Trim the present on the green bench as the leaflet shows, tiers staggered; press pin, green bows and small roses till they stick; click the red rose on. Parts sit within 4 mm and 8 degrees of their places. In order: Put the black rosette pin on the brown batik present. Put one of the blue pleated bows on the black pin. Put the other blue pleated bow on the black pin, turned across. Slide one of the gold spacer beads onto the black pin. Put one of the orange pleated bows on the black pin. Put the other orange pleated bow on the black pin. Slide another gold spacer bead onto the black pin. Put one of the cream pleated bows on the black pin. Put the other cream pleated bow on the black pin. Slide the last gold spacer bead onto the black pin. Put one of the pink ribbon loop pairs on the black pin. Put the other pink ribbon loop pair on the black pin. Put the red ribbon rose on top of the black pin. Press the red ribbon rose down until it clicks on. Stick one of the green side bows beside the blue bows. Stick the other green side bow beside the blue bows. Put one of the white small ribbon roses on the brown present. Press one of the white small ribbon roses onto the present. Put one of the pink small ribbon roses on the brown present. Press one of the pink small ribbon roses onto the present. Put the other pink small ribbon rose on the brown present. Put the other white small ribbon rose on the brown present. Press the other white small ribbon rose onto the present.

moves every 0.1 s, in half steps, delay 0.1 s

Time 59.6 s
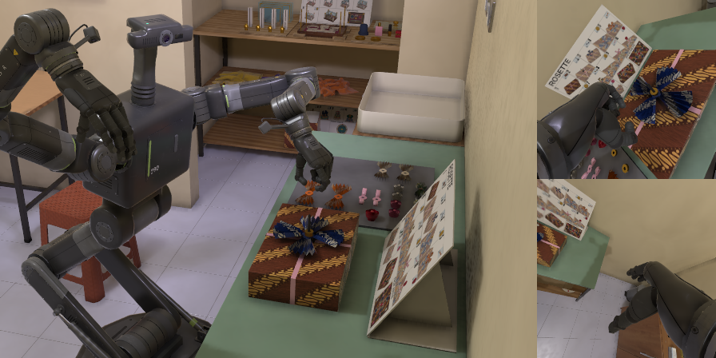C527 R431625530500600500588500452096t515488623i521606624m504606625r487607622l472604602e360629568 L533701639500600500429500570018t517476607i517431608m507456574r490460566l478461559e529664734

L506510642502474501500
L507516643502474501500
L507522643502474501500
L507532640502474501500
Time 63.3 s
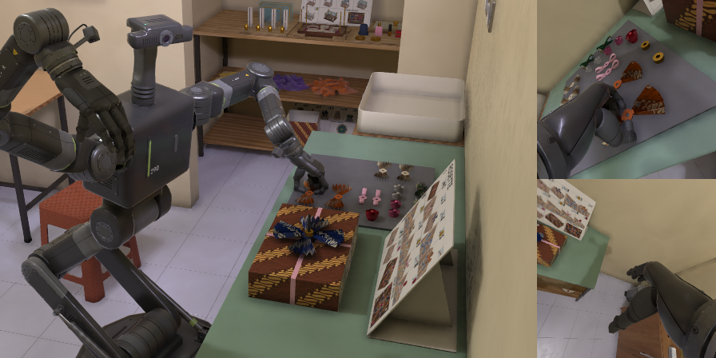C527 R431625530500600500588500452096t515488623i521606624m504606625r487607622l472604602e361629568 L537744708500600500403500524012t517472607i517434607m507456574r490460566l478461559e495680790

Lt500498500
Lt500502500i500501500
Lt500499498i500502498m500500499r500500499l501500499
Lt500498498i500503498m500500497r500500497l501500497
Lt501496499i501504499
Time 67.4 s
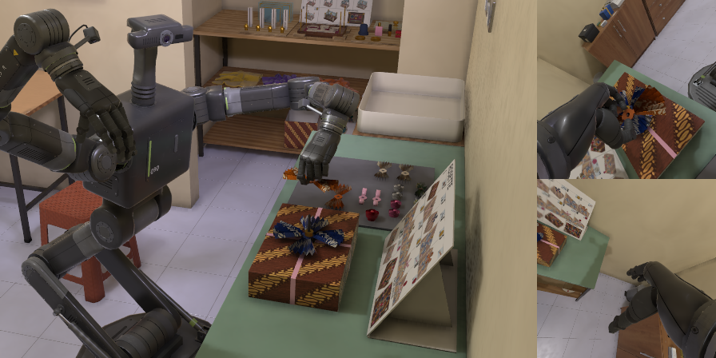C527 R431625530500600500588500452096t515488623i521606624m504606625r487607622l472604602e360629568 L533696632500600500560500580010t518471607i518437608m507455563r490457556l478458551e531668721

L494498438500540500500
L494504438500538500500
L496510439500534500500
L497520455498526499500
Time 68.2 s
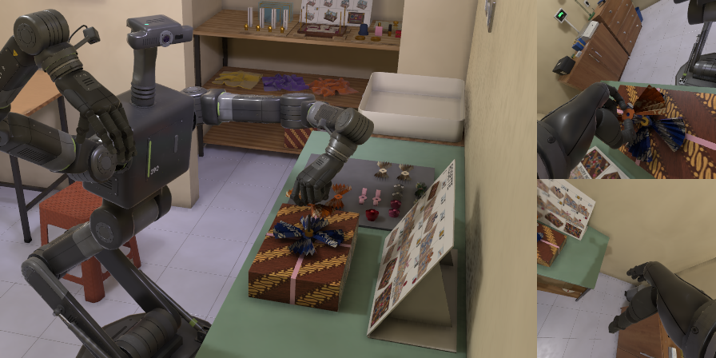C527 R431625530500600500588500452096t515488623i521606624m504606625r487607622l472604602e360629568 L531701612500600500586500552010t518471607i518437608m507455563r490457556l478458551e525669691

L498498503501500498500m500501503r500501502l500501502
Lm500500503r500500502l500500502
hold
hold
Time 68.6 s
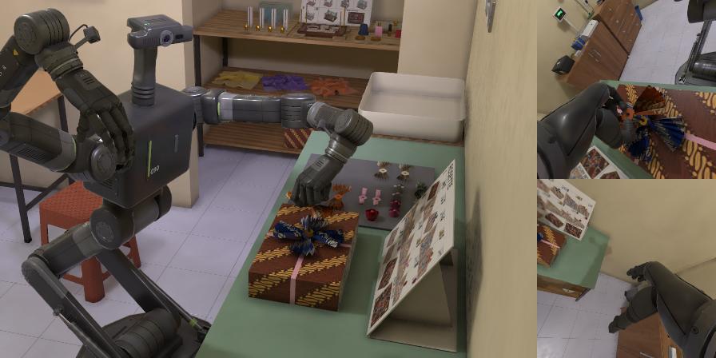C527 R431625530500600500588500452096t515488623i521606624m504606625r487607622l472604602e360629568 L531702612500600500586500552010t518472607i518437608m507456567r490458559l478460554e525669691

hold
L499496504
L498496506
hold
hold
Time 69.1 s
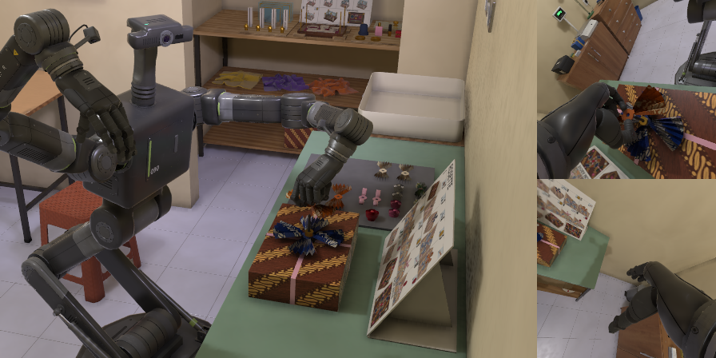C527 R431625530500600500588500452096t515488623i521606624m504606625r487607622l472604602e360629568 L531702613500600500586500552010t518472607i518437608m507456568r490458560l478459554e525669691

hold
L497508500
L497520498
L497528498
L497528500
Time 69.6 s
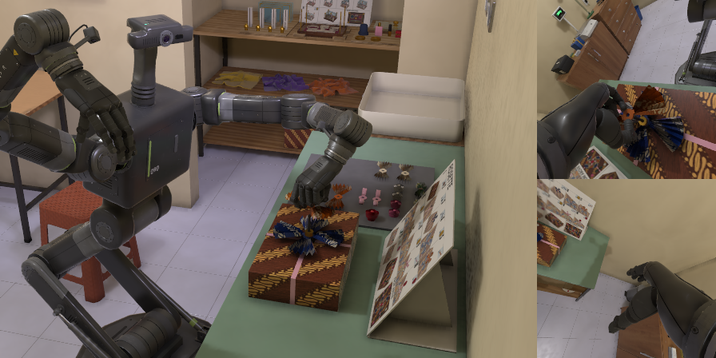C527 R431625530500600500588500452096t515488623i521606624m504606625r487607622l472604602e360629568 L531704612500600500586500552010t518472607i518437608m507456568r490458560l478459554e525670691

L499530502499498502500
L500532503
L499538504
L498542503
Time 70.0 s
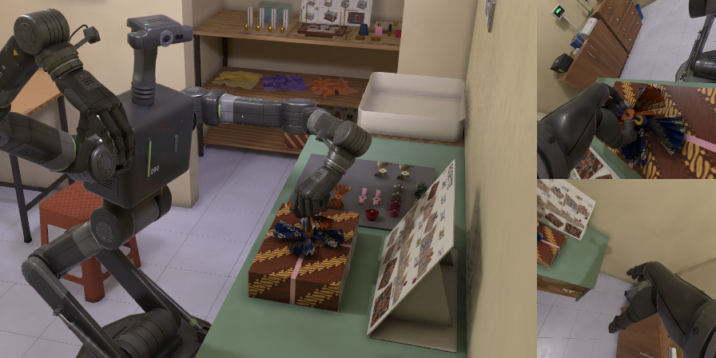C527 R431625530500600500588500452096t515488623i521606624m504606625r487607622l472604602e360629568 L531710612500600500585500552010t518472607i518437608m507456568r490458560l478459554e526674692

L499542502
L499534502m500500501r500501501l501501501
L499524502
L498514503e502500501
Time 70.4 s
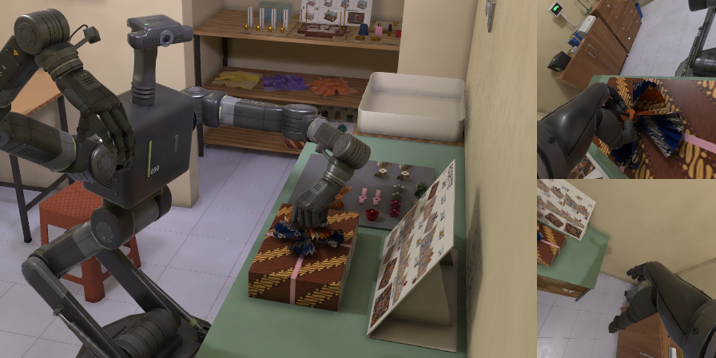C527 R431625530500600500588500452096t515488623i521606624m504606625r487607622l472604602e360629568 L531718612500600500585500552010t518472607i518437608m507456568r490458560l479460555e526679692

L499506504
hold
L500498503
hold
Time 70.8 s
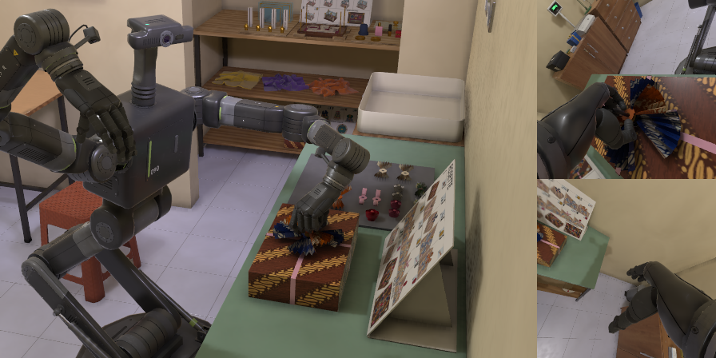C527 R431625530500600500588500452096t515488623i521606624m504606625r487607622l472604602e360629568 L531720612500600500585500552010t518472607i518437608m507456569r490459561l479460555e527679693

hold
hold
Li500501500
Lt499500500i500501500
Lt500501500i500499500
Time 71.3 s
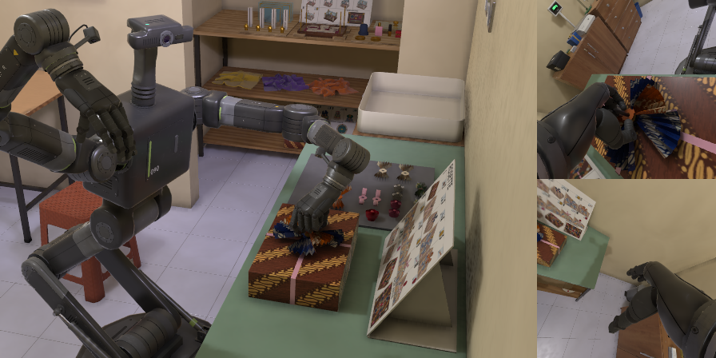C527 R431625530500600500588500452096t515488623i521606624m504606625r487607622l472604602e360629568 L531720612500600500585500552010t518472607i518437608m507456569r490459561l479460555e527679693

Lt500502500i500498500
Lt500503500i500497500
Lt499504500i499494500m500500502r500500502l500500502
Lt499502500m500500504
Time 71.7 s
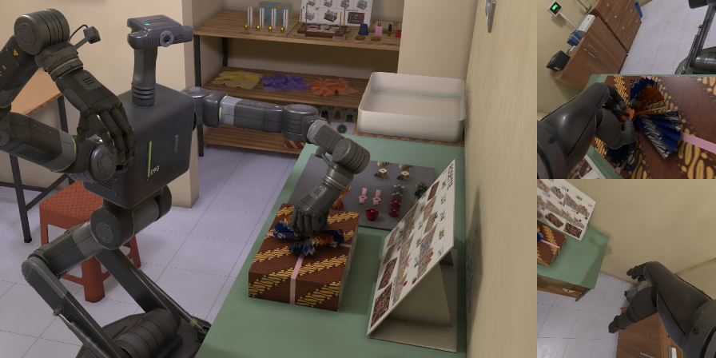C527 R431625530500600500588500452096t515488623i521606624m504606625r487607622l472604602e360629568 L531721612500600500585500552013t517474607i518435608m507456569r490459561l479460555e527679693

Lt500501500m500500504r500500502l500501502
Lm500500503r500500502l500500502
Lr500500502l500500502
L499486502r500500502
